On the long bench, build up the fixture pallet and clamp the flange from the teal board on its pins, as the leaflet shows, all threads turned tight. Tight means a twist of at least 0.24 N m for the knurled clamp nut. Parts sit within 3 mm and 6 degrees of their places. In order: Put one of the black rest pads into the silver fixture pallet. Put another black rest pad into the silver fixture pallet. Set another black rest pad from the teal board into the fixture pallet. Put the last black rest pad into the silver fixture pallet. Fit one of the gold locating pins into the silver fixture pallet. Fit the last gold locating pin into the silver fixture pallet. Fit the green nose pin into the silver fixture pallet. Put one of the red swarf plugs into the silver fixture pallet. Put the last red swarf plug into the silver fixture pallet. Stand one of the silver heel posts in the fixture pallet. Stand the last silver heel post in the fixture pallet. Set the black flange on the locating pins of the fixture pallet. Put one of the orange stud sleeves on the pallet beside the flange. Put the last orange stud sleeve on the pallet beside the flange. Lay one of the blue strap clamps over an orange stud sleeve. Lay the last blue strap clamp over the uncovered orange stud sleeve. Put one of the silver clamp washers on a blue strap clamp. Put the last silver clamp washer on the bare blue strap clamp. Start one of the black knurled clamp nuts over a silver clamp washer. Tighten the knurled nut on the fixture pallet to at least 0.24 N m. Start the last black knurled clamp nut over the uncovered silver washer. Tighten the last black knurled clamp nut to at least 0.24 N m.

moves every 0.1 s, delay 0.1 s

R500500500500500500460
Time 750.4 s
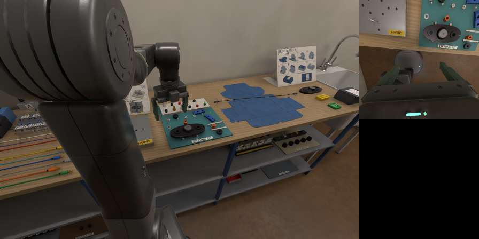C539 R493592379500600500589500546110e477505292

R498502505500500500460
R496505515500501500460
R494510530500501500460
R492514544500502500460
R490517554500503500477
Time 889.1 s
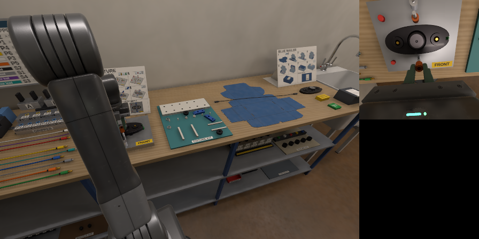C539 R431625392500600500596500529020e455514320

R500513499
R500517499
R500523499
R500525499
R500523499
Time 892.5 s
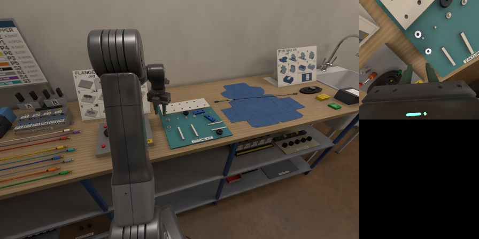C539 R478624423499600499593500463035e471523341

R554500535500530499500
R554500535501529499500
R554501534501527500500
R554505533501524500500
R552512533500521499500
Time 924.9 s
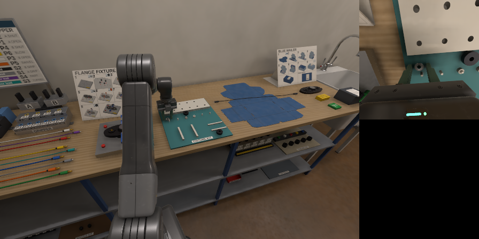C539 R482649440500600500595500530037e471540362

R499499499
R499498499500501500475
hold
R500499499500500500500
hold
hold
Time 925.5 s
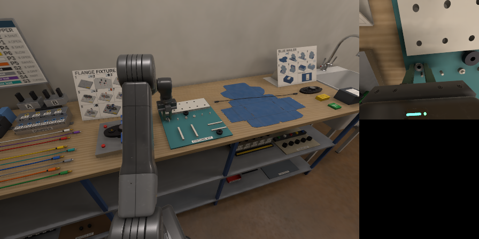C539 R482649440500600500596500529024e471541363

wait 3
R499488499
R498476497
R492460491
R484452484
R472454474
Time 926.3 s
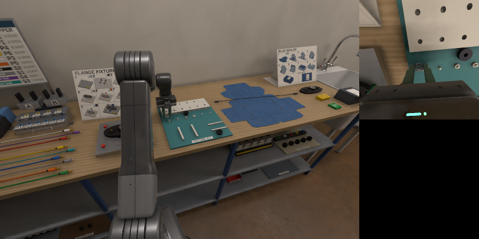C539 R480637438500600500596500529024e470533355

R462463465
R456475458
R454485455
R452493454
R452497454
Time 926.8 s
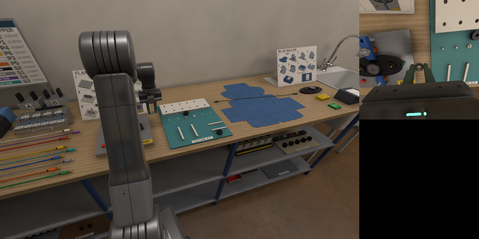C539 R462623421500600500596499529024e464521338

R452500454
R453502455
R457504459
R465507467
R478510479
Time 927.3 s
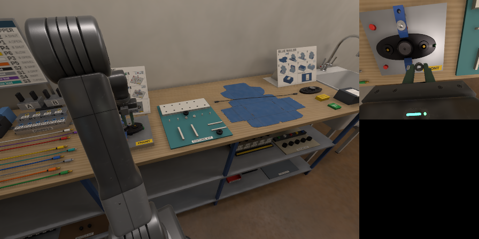C539 R437623398501600500596499529024e457514322

R490512490
R498509496
R500503499
hold
hold
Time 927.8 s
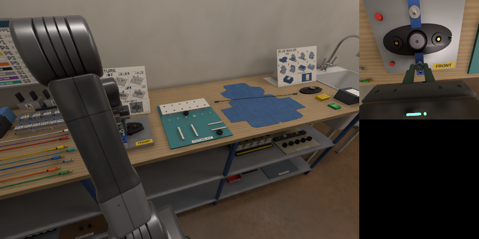C539 R431628392500600500596500529024e454514321

R501500499
hold
R500503499
R500506499
R501509499
R501509499
R500510499
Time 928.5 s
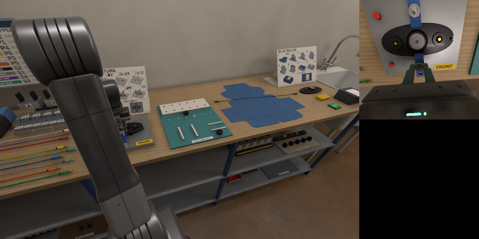C539 R431630392500600500596500529024e454515322

R500508499
R500504499
hold
hold
R500499499500500500510
R500499499500500500508
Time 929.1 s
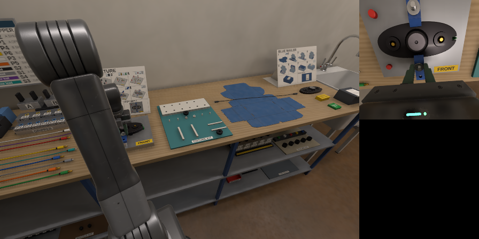C539 R431634392500600500596500529024e453516324

hold
hold
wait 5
R501500499
R502500500
hold
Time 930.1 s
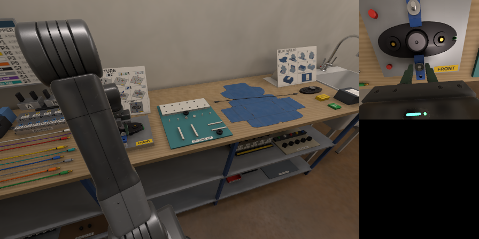C539 R431634392500600500596500529032e453516324

hold
hold
R500490499
R502481500
R510478506
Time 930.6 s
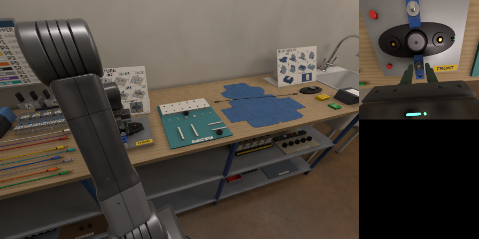C539 R431631392500600500596500529032e453516323

R520482514500500500517
R534488525
R546492534
R552496539
R553498540
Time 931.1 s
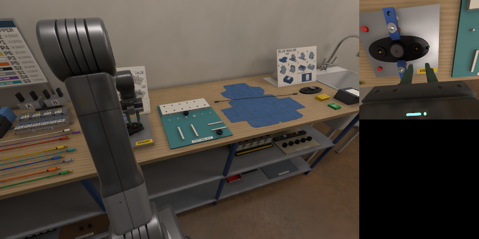C539 R450624407500600500596500529048e461517329

R554499539
R554499539
R553499539
R553499540
R553500539
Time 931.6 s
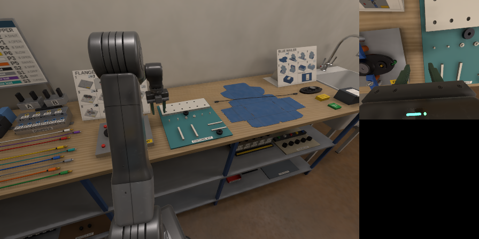C539 R476624426500600499596500529049e468523342

R553501539
R552505539
R550510538
R545521533
R536529526
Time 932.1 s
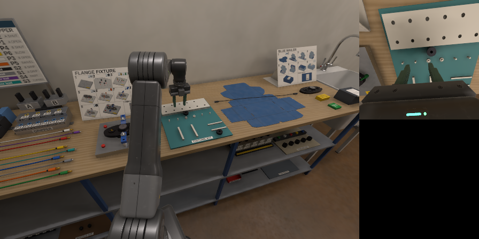C539 R505629449500600499596500529049e483542364

R521530515
R508525505
R500514500
R499505499
R499500499
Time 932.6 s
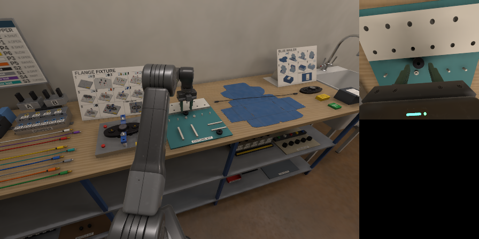C539 R511640454500600500596500529049e486550370

hold
hold
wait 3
R499498498
hold
hold
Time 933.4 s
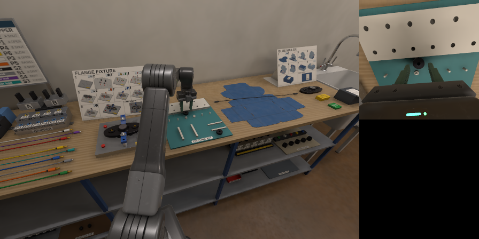C539 R511640454500600500596500529049e486550370

R499499499
hold
R499500499
R499508499
R499516499
R500517499
R500513498
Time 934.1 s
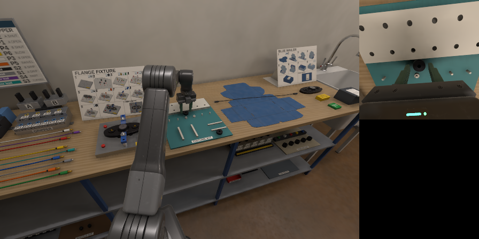C539 R511645454500600500596500529049e486552371

R500507498
hold
hold
R499498499500500500475
hold
hold
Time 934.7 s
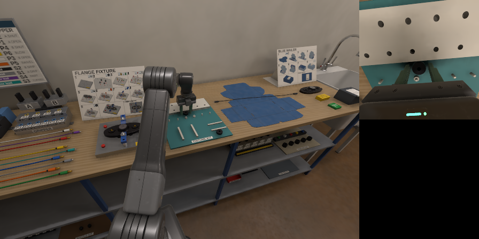C539 R511647454500600500596500529049e486553372

hold
hold
hold
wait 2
R500489499
R498477498501498500500
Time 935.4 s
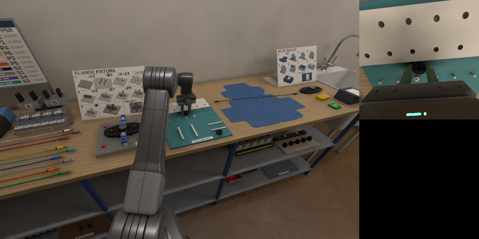C539 R511647454500600500596500529034e486553372

R491462496501490500500
R482453492500480500500
R469454488500468500500
R460464485500458500500
R456475484499454500500
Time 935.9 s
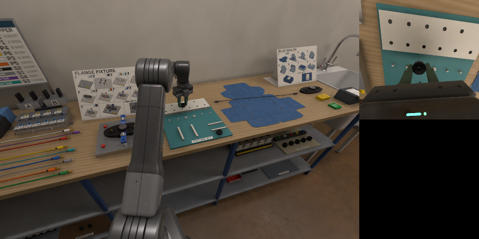C539 R503629451500600501584500555034e482543364

R457484484499453500500
R458491485500453500500
R459494485500453500500
R460496485500453500500
R460498485500453501500
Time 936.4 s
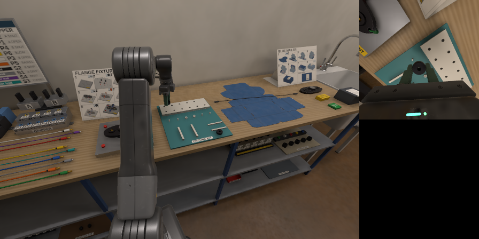C539 R479621443500600500503500600034e469532354

R460498485500453501500
R460498485500453500500
R460499485500453500500
R459499485500453500500
R457499484500453500500
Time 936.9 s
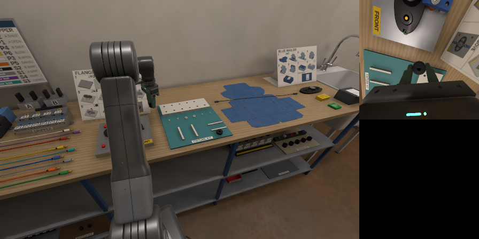C539 R458621435500600500425500566034e460529348

R454499483500453500500
R449500481500453501500
R446502480500457501500
R450504482500469500500
R458506485500482500500
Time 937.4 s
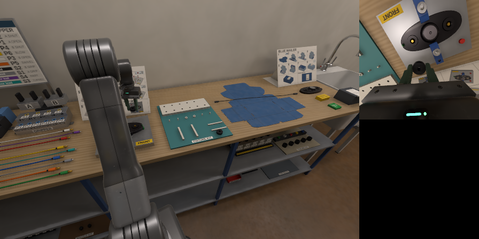C539 R434621427500600500400500495034e452527343

R474510490500492501500
R489511495500497501500
R498508498
R500503499
hold
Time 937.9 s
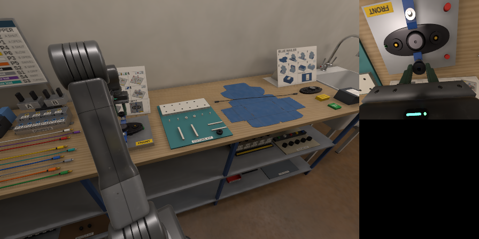C539 R422627422500600500402500478034e446528342

hold
hold
hold
R501499500
R502499500
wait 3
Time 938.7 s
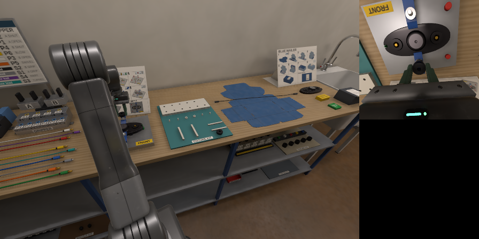C539 R422627422500600500402500478034e446528342

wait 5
R500503499
R500506498
R500507498
R500506499
hold
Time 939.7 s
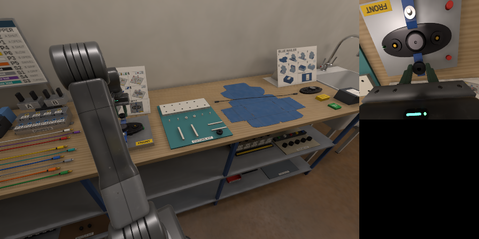C539 R422629422500600500402500478034e446529342

R501501499
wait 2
R501501499500525500500
R501501499500550500500
R501501499500560500500
R501501499500561500500
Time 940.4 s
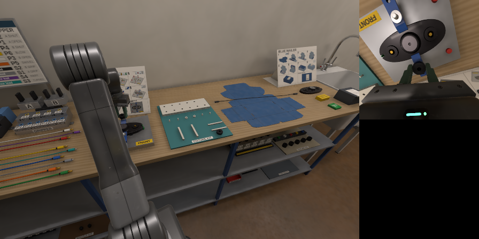C539 R422630422500600500403500524034e445529343

R501501499500561500500
R501501499500561500500
R501501499500561500500
R501501499500561500500
R501501499500561500500
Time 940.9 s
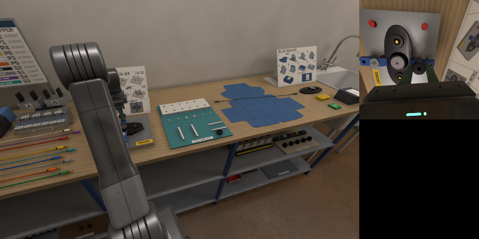C539 R422630422500600500468500595034e445529343

R501501499500561500500
R501501499500561500500
R501501499500561500500
R501501499500561500500
R501501499500561500500
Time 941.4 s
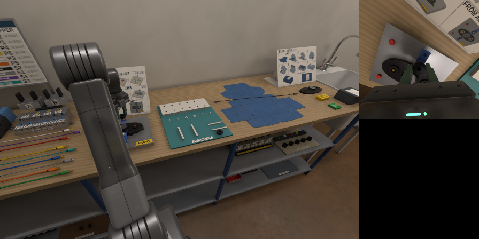C539 R422630422500600500571500571034e445529343

R501501499500561500500
R501501499500561500500
R501501499500561500500
R501501499500561500500
R501501499500561500500
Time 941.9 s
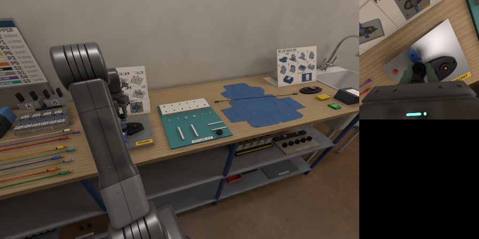C539 R422630422500600500595500467034e445529343

R501501499500561500500
R501501499500561500500
R501501499500561500500
R501501499500561500500
R501501499500561500500
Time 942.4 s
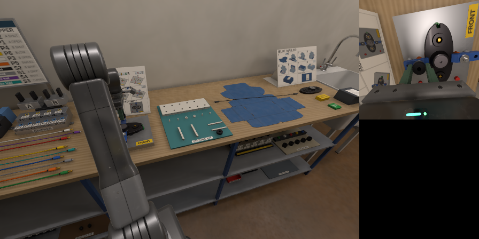C539 R422630422500600500501500400034e445529343

R501501499500561500500
R501501499500557500510
R501501499500536500509
R501501499500514500500
hold
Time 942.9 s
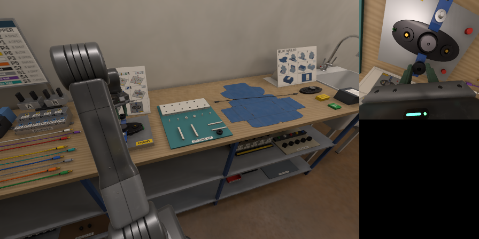C539 R422630422500600500425500433034e445529343

hold
hold
R500499499500496500500
R500499499500475500500
R500499499500453500500
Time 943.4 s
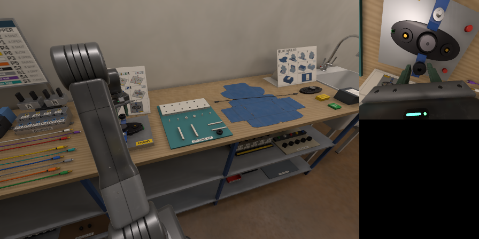C539 R422630422500600500428500430043e445529343

R500499499500442500500
R500499499500440500500
R501500499500440500500
R501500499500439500500
R501499499500439500500
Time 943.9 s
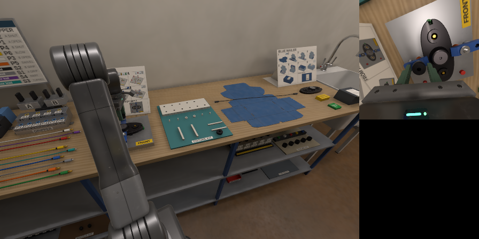C539 R422631422500600500526500404043e445529343

R500499499500440500500
R500499499500440500500
R500499499500439500500
R500499499500439500500
R501499499500440500500
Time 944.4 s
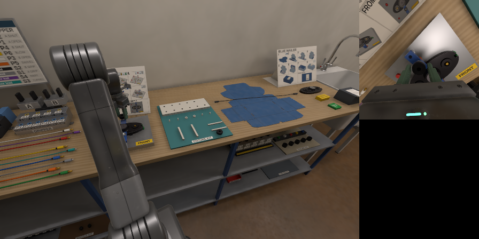C539 R422630422500600500596500471043e445529343

R501500500500440500500
R500499500500440500500
R500499499500440500500
R500499498500439500500
R501500499500439500500
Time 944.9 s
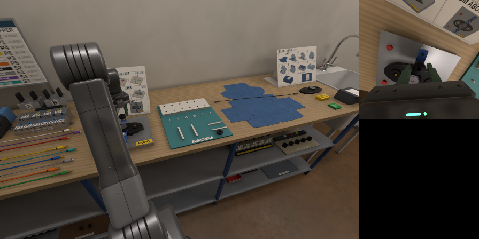C539 R422630422500600500568500573043e445529343

R501500499500440500500
R500499499500440500500
R500499499500439500500
R500499499500439500500
R501500499500440500500
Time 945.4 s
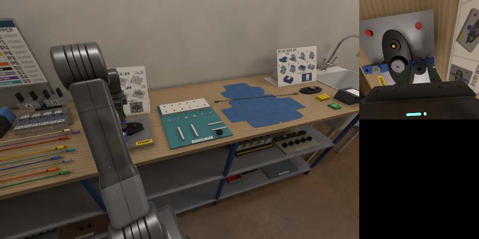C539 R422631422500600500453500588043e445529343

R501499499501440500500
R500499499501440500500
R500499499500440500500
R500499500500443500481
R501499500500464500500
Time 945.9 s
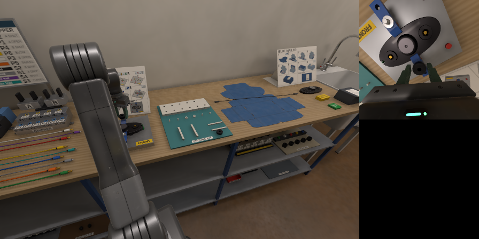C539 R422630422500600500400500508043e445529343

R501499499500487500500
hold
hold
hold
R501500499500525500500
R501500499500550500500
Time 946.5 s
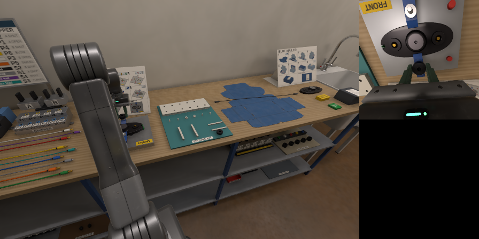C539 R422630422500600500403500476035e445529343

R501500499500560500500
R501500499500560500500
R501500499500560500500
R501500499500561500500
R501500499500561500500
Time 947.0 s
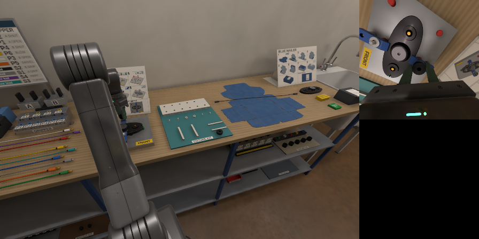C539 R422631422500600500429500570035e445529343

R501500499500561500500
R501500499500560500500
R501500499500560500500
R501500499500561500500
R501500499500561500500
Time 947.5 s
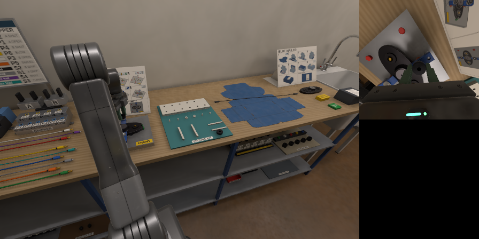C539 R422631422500600500532500595035e445529343

R501500499500560500500
R501500499500560500500
R501500499500561499500
R501500499500561499500
R501500499500560500500
